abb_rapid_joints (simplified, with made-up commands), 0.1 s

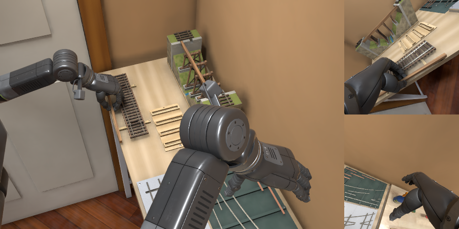R joints 97 34 -73 88 -114 88 -130, 570 -157 361, 0 0 -100, 100 0 0, 96, tips 15 -12 123, 21 106 124, 4 106 125, -13 107 122, -28 104 102. L joints -27 26 23 130 28 -72 10, 294 383 22, 0 0 -100, -99 -15 0, 4, tips 15 -37 124, 23 -56 125, 6 -56 125, -9 -40 59, -20 -39 54. Torso joints 384. Base. Camera 365 -481 964, 9 64 -76, 99 -15 -1
T_ROB_R: MoveAbsJ [97.2,34.4,-72.8,87.6,-114.1,88.4,-130.1], v10, fine, tool0;
T_ROB_R: g_MoveTo 96.0;
T_ROB_R: Set_thumb [15.0,-12.0,123.1];
T_ROB_R: Set_index [21.1,105.6,124.2];
T_ROB_R: Set_middle [4.0,106.3,125.3];
T_ROB_R: Set_ring [-12.5,106.7,121.6];
T_ROB_R: Set_little [-28.1,104.4,102.2];
T_ROB_L: MoveAbsJ [-26.6,26.3,23.0,130.3,28.5,-72.1,9.8], v10, fine, tool0;
T_ROB_L: g_MoveTo 3.8;
T_ROB_L: Set_thumb [14.6,-37.4,124.5];
T_ROB_L: Set_index [23.5,-56.1,125.3];
T_ROB_L: Set_middle [6.3,-56.3,125.2];
T_ROB_L: Set_ring [-9.3,-39.6,59.5];
T_ROB_L: Set_little [-20.1,-38.7,54.1];
Set_torso [383.5];
Set_base [0.0,0.0,0.0];

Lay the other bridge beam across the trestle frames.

T_ROB_R: Set_thumb [14.9,-12.0,123.1];
T_ROB_L: MoveAbsJ [-26.4,26.8,23.5,131.0,29.0,-73.2,10.1], v30, fine, tool0;
T_ROB_L: g_MoveTo 0.0;
T_ROB_L: Set_thumb [15.7,-47.1,121.6];
T_ROB_L: Set_index [22.6,-51.7,123.7];
T_ROB_L: Set_middle [6.2,-51.7,123.3];
T_ROB_L: Set_ring [-9.6,-40.0,59.1];
T_ROB_L: Set_little [-19.8,-39.2,54.2];
Set_base [-0.1,0.2,0.0];
